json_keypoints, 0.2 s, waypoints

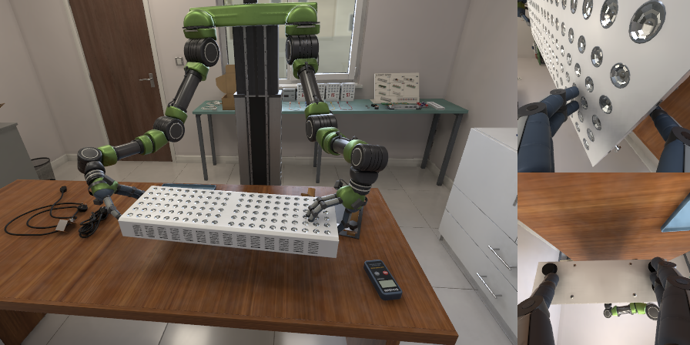R 680 -324 183, 1 78 -63, -100 -2 -4, 126, tips 0 -74 145, 12 74 146, -12 74 147. L 716 291 190, 24 -72 -65, -20 61 -76, 94, tips 0 69 143, 12 -42 148, -12 -43 148. Base. Camera 1408 214 704, -88 -13 -45, -13 99 -3
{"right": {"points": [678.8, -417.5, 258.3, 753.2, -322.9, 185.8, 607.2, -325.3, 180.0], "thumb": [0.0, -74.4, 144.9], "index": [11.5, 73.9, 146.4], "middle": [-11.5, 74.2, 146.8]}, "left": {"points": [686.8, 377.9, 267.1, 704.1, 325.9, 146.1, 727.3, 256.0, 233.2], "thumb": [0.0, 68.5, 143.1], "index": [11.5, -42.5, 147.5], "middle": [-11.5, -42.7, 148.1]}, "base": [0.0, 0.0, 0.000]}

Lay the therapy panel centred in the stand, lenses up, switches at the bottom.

{"right": {"points": [679.3, -410.3, 268.2, 754.0, -313.7, 198.6, 608.2, -317.7, 190.0], "thumb": [0.0, -77.4, 144.9], "index": [11.5, 74.4, 146.3], "middle": [-11.5, 71.4, 147.7]}, "left": {"points": [688.4, 367.5, 280.9, 706.2, 314.1, 164.0, 726.8, 251.5, 237.5], "thumb": [0.0, 29.3, 145.2], "index": [11.5, -35.4, 147.7], "middle": [-11.5, -36.3, 148.2]}, "base": [-30.4, 55.1, -0.028]}
